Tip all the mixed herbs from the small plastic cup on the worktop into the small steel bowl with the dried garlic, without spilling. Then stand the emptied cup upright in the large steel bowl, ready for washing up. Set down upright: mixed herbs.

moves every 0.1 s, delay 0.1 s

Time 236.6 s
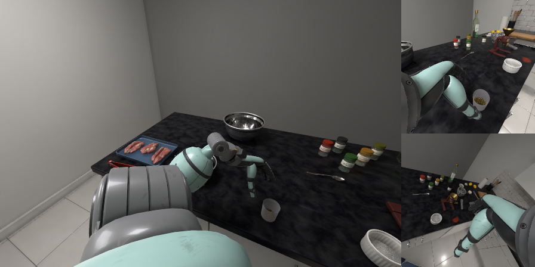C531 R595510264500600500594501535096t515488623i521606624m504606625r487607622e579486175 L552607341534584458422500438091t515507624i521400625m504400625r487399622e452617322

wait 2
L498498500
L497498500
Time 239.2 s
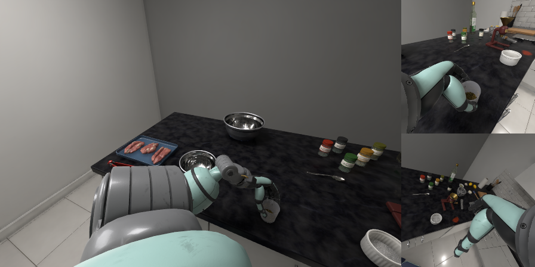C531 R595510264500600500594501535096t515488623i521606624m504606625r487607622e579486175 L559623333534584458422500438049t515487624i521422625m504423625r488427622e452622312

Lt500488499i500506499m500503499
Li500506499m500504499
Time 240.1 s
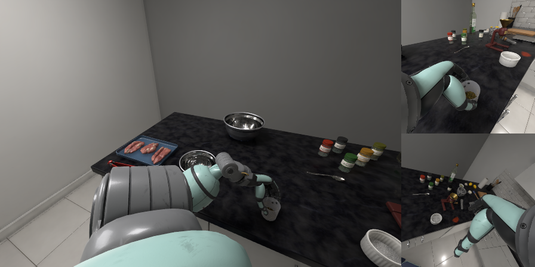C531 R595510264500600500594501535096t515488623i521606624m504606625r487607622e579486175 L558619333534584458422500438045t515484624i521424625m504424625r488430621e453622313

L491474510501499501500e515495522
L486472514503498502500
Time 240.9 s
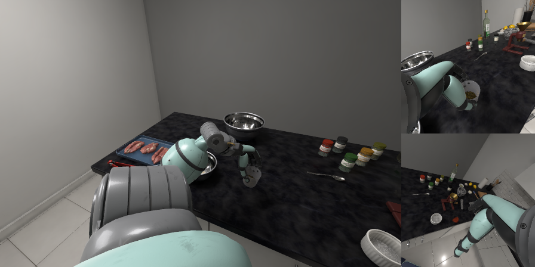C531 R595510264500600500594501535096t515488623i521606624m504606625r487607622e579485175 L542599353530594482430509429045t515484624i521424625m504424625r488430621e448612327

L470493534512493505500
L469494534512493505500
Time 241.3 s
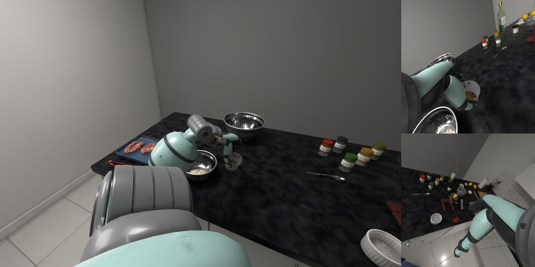C531 R595510264499600500594501535096t515488623i521606624m504606625r487607622e579485175 L530597367525597500436516425045t515484624i521424625m504424625r488430621e443610326

L469499535513493505500
L469500535512493505500
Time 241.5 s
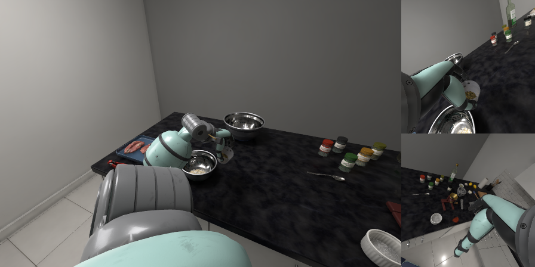C531 R595510264499600500594501535096t515488623i521606624m504606625r487607622e579485175 L524597376521597511440521423045t515485624i521424625m504424625r488430621e440609325

L470500533511494504500
L473500531509495503500
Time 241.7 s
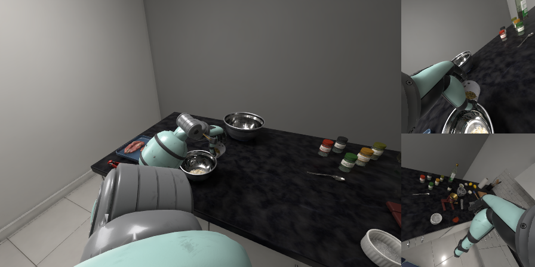C531 R595510264499600500594501535096t515488623i521606624m504606625r487607622e579485175 L517597384517597520443526422045t515485624i521424625m504424625r488430621e438609323

L477500526506497502500
L481501521503498501500
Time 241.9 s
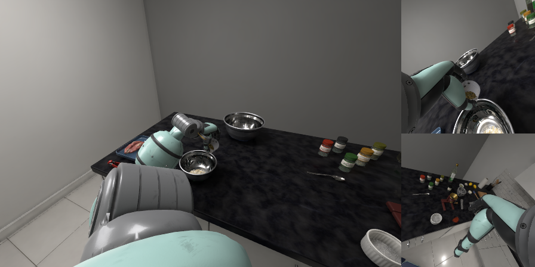C531 R595510264499600500594501535096t515488623i521606624m504606625r487607622e579485175 L512597391514595526445530422045t515485624i521424625m504424625r488430621e436609321

L485501515
L489500510501499500500
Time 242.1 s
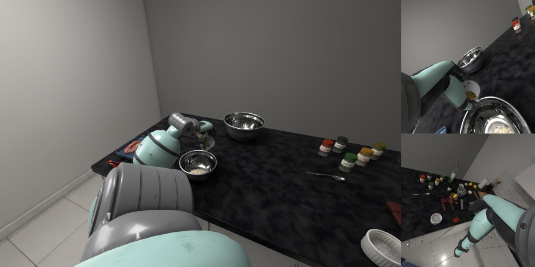C531 R595510264500600500594501535096t515488623i521606624m504606625r487607622e579485175 L507597396513595528445530422045t515485624i521424625m504424625r488430621e434608321

L494500505
hold
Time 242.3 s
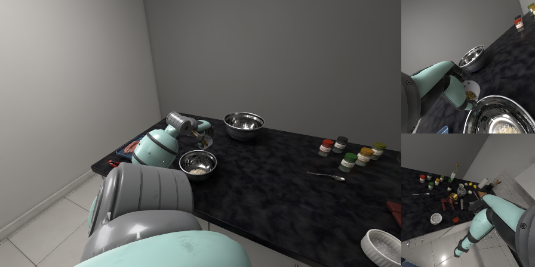C531 R595510264500600500594501535096t515488623i521606624m504606625r487607622e579485175 L506597397513595529446531422045t515485624i521424625m504424625r488430621e434608320

hold
L499499499
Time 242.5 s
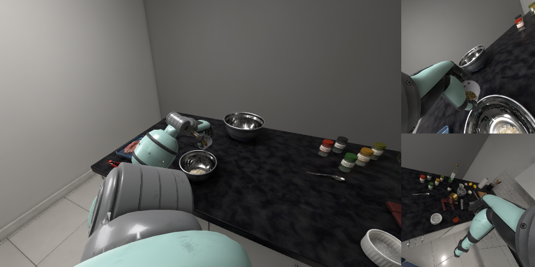C531 R595510264500600500594501535096t515488623i521606624m504606625r487607622e579485175 L506597397513595529446531422045t515485624i521424625m504424625r488430621e434608320

hold
hold
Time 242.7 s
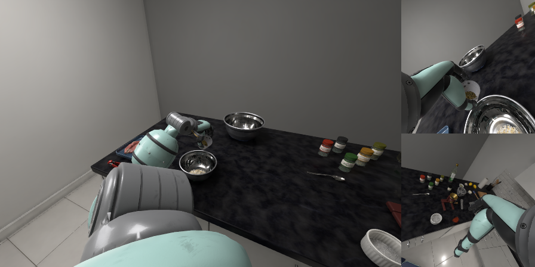C531 R595510264500600500594501535096t515488623i521606624m504606625r487607622e579485175 L506597397513595529446531422045t515485624i521424625m504424625r488430621e434608320

L498499499501500502500
L498499498503499505500
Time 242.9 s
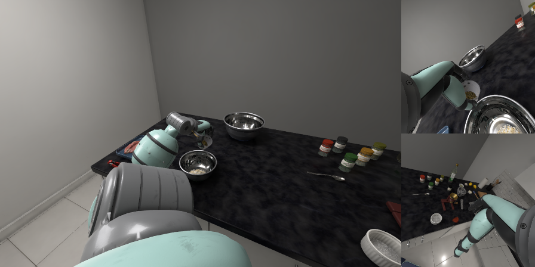C531 R595510264500600500594501535096t515488623i521606624m504606625r487607622e579485175 L506597397512595529446531422045t515485624i521424625m504424625r488430621e434608320

L498499497504498507500
L496500497505497509500
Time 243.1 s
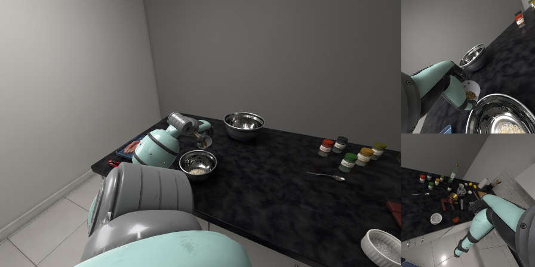C531 R595510264500600500594501535096t515488623i521606624m504606625r487607622e579485175 L506597397506594532445530422045t515485624i521424625m504424625r488430621e434607321

L494500496506497511500
L491501495507496513500
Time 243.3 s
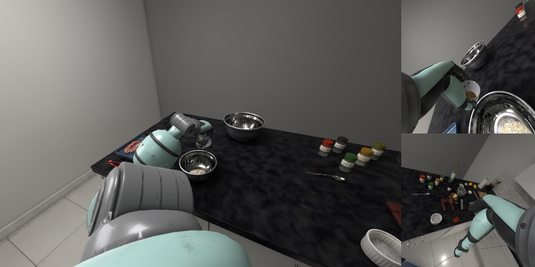C531 R595510264500600500594501535096t515488623i521606624m504606625r487607622e579485175 L504597396497593537445529422045t515485624i521424625m504424625r488430621e432606322

L489502495508496514500
L487503495508497515500
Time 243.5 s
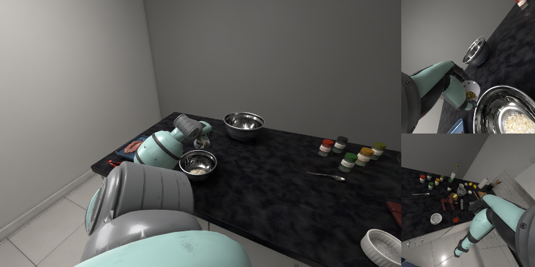C531 R595510264500600500594501535096t515488623i521606624m504606625r487607622e579485175 L502598395486590542444528422045t515485624i521424625m504424625r488430621e431604322

L486504495508497516500
L487504495507497516500
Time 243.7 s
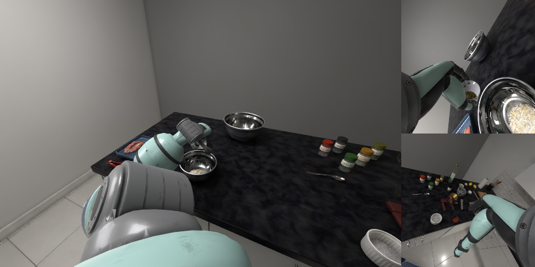C531 R595510264500600500594501535096t515488623i521606624m504606625r487607622e579485175 L499598395474584547443526422045t515485624i521424625m504424625r488430621e428603321

L487505495507497516500t501488499i499506500m501505500
L487505495507498516500
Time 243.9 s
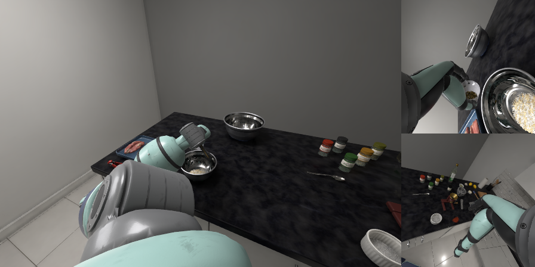C531 R595510264500600500594501535096t515488623i521606624m504606625r487607622e579485175 L496599394466580550442524422045t515484624i521424625m504424625r488430621e428602322

L489506495507499517500
L491506496507499517500e501484519
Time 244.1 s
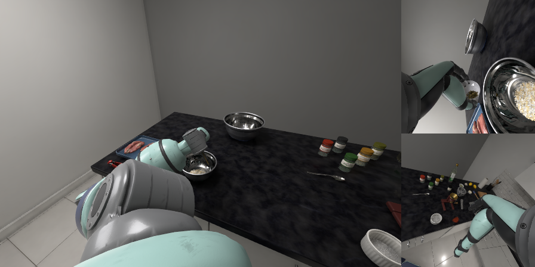C531 R595510264500600500594501535096t515488623i521606624m504606625r487607622e579485175 L493600393453569555440520423045t516484625i521423625m504424626r488430621e425598322

L494505496507500516500e504483522
L498504496507501516500
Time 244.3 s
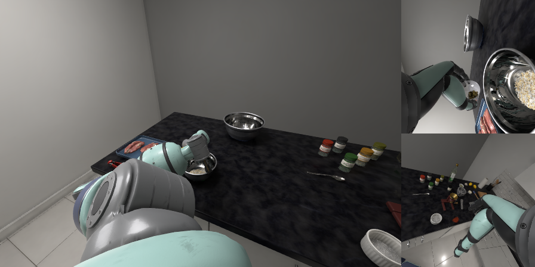C531 R595510264500600500594501535096t515488623i521606624m504606625r487607622e579485175 L492601392445560558438517424045t516484625i521423626m504424626r488430621e423595324

L501504496506501516500
L503502496506501516500
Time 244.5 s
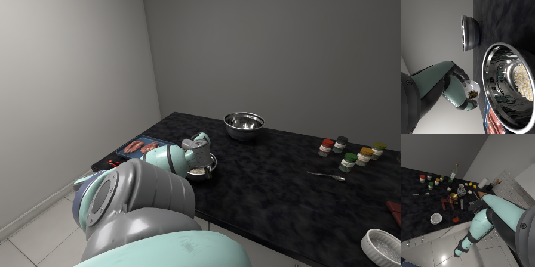C531 R595510264500600500594501535096t515488623i521606624m504606625r487607622e579485175 L492601392438549561435513425045t516484625i521423626m504424626r488430621e423592327

L503501497506502516500
L502501497506503515500
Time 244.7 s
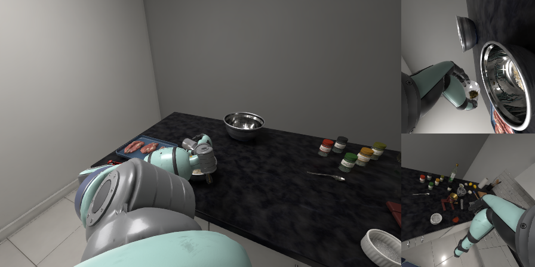C531 R595510264499600500594501535096t515488623i521606624m504606625r487607622e579485175 L493601391434538564433508426045t516484625i521423626m504424626r488430621e424589331

L501501497506503513500
L501501497505503511500
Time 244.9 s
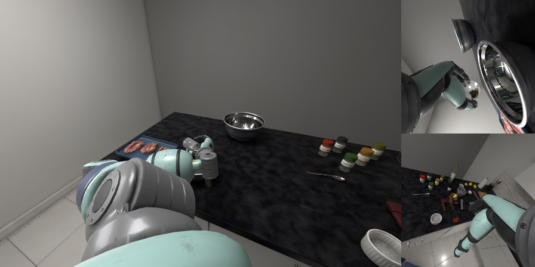C531 R595510264499600500594501535096t515488623i521606624m504606625r487607622e579485175 L493601391432530567431505428045t516484625i521423626m504424626r488430621e425588332

L501501497505503510500e514496516
L500501497505502510500e514505509
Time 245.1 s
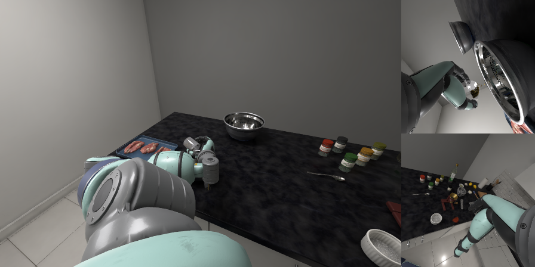C531 R595510264500600500594501535096t515488623i521606624m504606625r487607622e579485175 L494601390431522569429503429045t516484625i521423626m504424626r488430621e425586335

L500501497505503509500e513511504
L500502497504503509500e511511503
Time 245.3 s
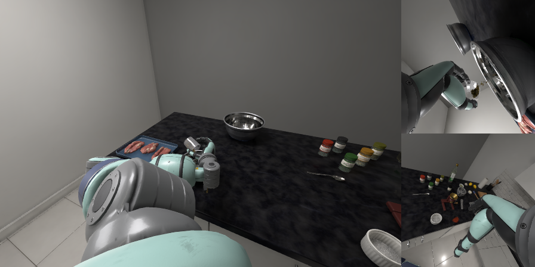C531 R595510264500600500594501535096t515488623i521606624m504606625r487607622e579486175 L494601390431513571428500430045t516484625i521423626m504424626r488430621e426586335

L500502497505503509500
L500501497505503509500
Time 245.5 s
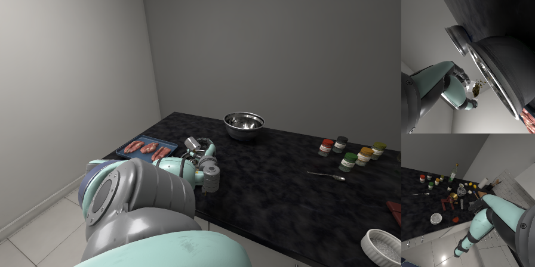C531 R595510264499600500594501535096t515488623i521606624m504606625r487607622e579485175 L495601389432506573427497432045t516484625i521423626m504424626r488430621e426588333

L499502497504503509500e510501508
L499501498504503507500t499489498i499507499
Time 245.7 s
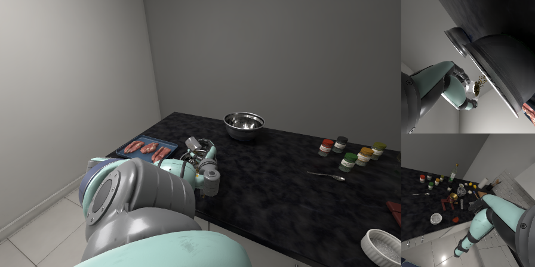C531 R595510264500600500594501535096t515488623i521606624m504606625r487607622e579485175 L495601389434498575425495434045t516484625i521423626m504424626r488430621e426587334

L499501498504502506500e509507504
L499501498503502505500e509510501
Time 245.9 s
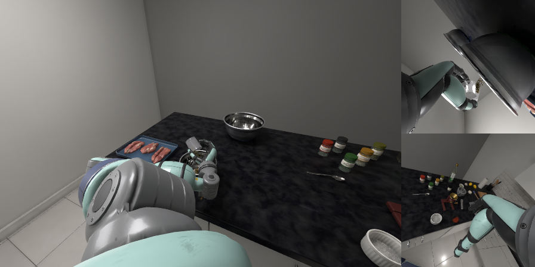C531 R595510264500600500594501535096t515488623i521606624m504606625r487607622e579485175 L496601388436491576424492435045t515484624i520423625m504424626r488430621e426587334

L499500498502502503500
L498500499502501502500
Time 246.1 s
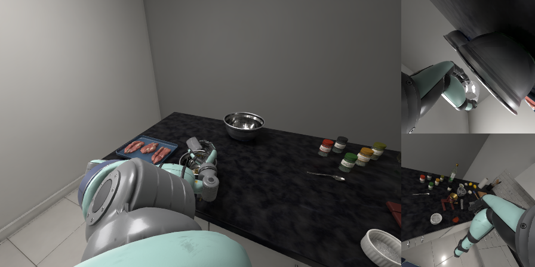C531 R595510264500600500594501535096t515488623i521606624m504606625r487607622e579486175 L496601388437489577424491436045t515484624i520423625m504424626r488430621e426588333

hold
hold
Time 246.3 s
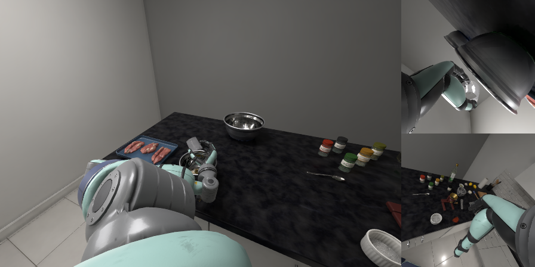C531 R595510264500600500594501535096t515488623i521606624m504606625r487607622e579485175 L496601388437487577424491436045t515484624i520423625m504424626r488430621e426588333

hold
hold
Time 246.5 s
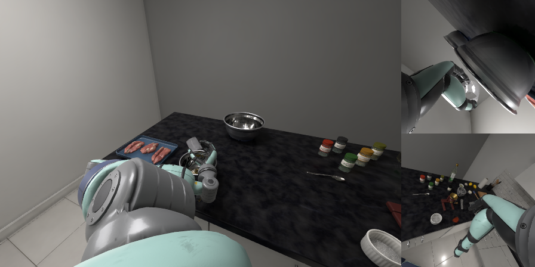C531 R595510264499600500594501535096t515488623i521606624m504606625r487607622e579485175 L496601388437487577424491436045t515484624i520423625m504424626r488430621e426588333

hold
L497500499
hold
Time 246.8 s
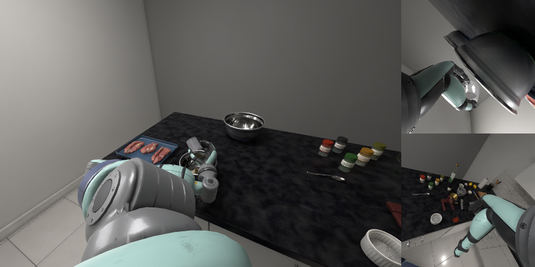C531 R595510264500600500594501535096t515488623i521606624m504606625r487607622e579485175 L496601388437487577424491436045t515484624i520423625m504424626r488430621e425588333

hold
L498500500
hold
L499499500
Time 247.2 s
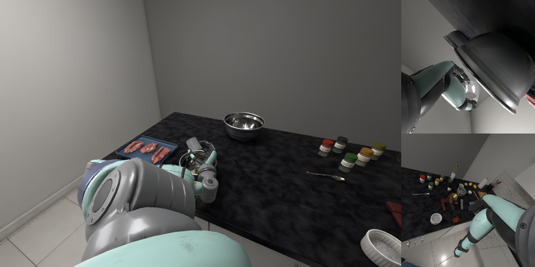C531 R595510264500600500594501535096t515488623i521606624m504606625r487607622e579485175 L496601388437487577424491436045t515484624i520423625m504424626r488430621e425588333

L502494503
L505488508499500498500
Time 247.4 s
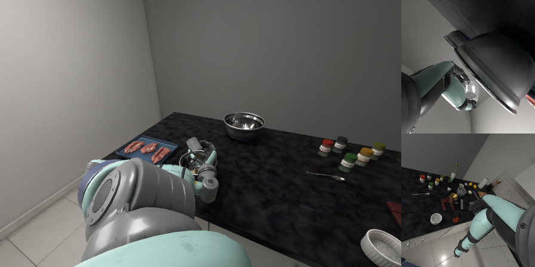C531 R595510264500600500594501535096t515488623i521606624m504606625r487607622e580485175 L497601389437487577424491436045t515484624i520424625m504424626r488430621e426588333

L510483512498499495500
L513479515498498492500
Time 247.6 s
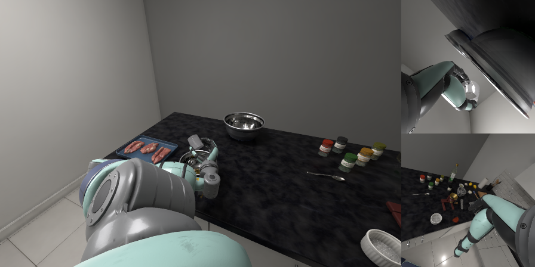C531 R595510264500600500594501535096t515488623i521606624m504606625r487607622e580485175 L498598390437489577424492436045t515484624i520424625m504424626r488430621e427588334

L514479516497497488500
L514481516496496485500
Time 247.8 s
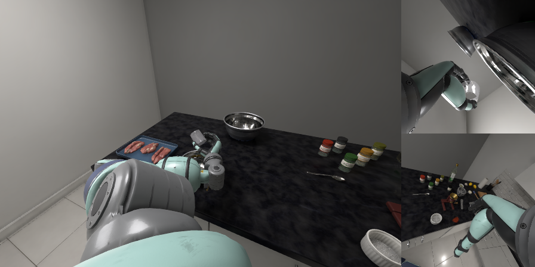C531 R595510264500600500594501535096t515488623i521606624m504606625r487607622e579485175 L502593395434497575425498434045t515484624i520424625m504424626r488430621e432591337

L513482515495496484500e534508518
L513483515495497483500e534506518
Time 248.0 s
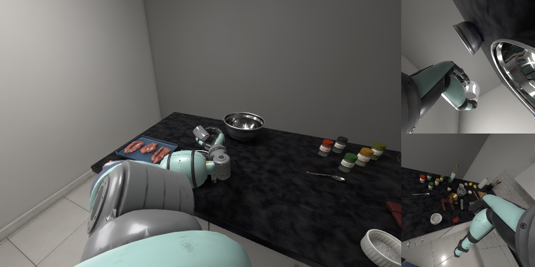C531 R595510264500600500594501535096t515488623i521606624m504606625r487607622e579485175 L505590397432505573427503432045t515484624i520424625m504424626r488430621e435592338

L513485516496496483500
L513486517496496483500
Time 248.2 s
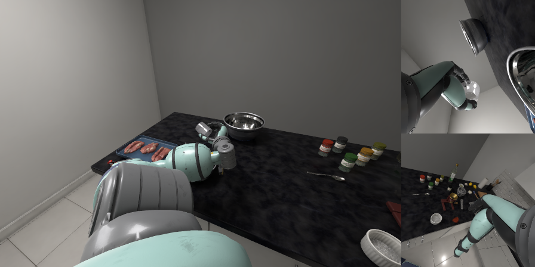C531 R595510264500600500594501535096t515488623i521606624m504606625r487607622e579485175 L508587401431517571430509429045t515484624i520424625m504424626r488430621e440593340

L514486517495496483500
L514487516495496483500
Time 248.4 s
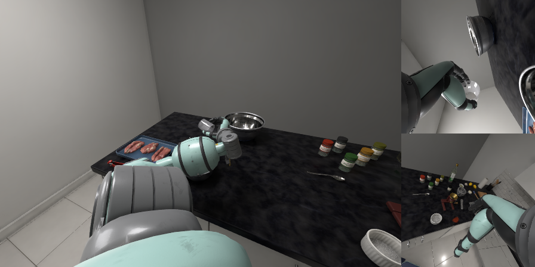C531 R595510264500600500594501535096t515488623i521606624m504606625r487607622e579485175 L512584405432531567435517426045t515484624i520424625m504424626r488430621e449596344

L514488516495496483500
L514489517495497483500
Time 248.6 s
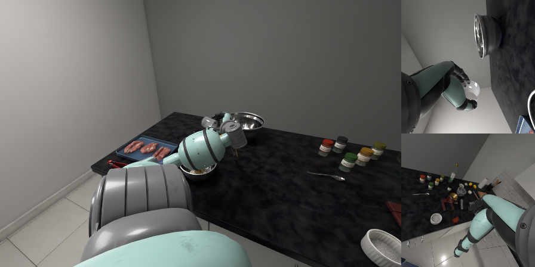C531 R595510264500600500594501535096t515488623i521606624m504606625r487607622e579485175 L515582408434539564439521424045t515484624i520424625m504424626r488430621e453596345

L514489518496497483500t501489498i500506499m500505498
L514490518496496483500e536496511
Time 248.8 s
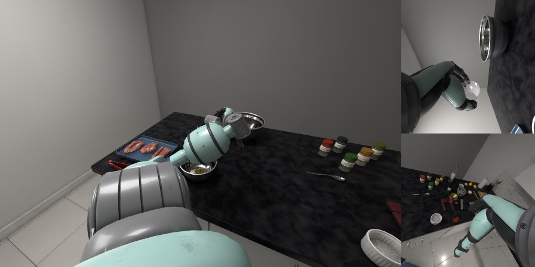C531 R595510264500600500594501535096t515488623i521606624m504606625r487607622e579485175 L519580412438550560444526421045t515484624i520424625m504424626r488430621e459597347

L513491517496496483500
L513492517496496483500
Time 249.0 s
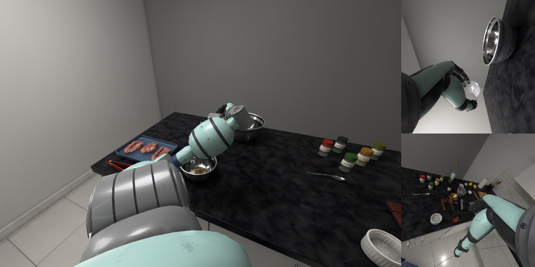C531 R595510264500600500594501535096t515488623i521606624m504606625r487607622e579485175 L523578417444562555452531418045t515484624i520424625m504424625r488430621e468596349

L514493518495496483500
L514493518495496483500
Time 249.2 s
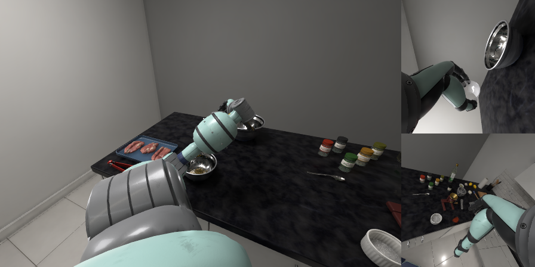C531 R595510264500600500594501535096t515488623i521606624m504606625r487607622e579485175 L527577421451571551459533415045t515484624i521424625m504424625r488430621e474596350

L514494518496496483500
L514496518496496483500
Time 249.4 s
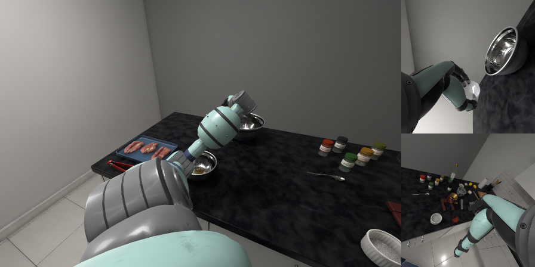C531 R595510264500600500594501535096t515488623i521606624m504606625r487607622e579485175 L530576424457577548465534413045t515484624i521424625m504424625r488430621e477595351

L514497518496496483500
L513497518496496483500
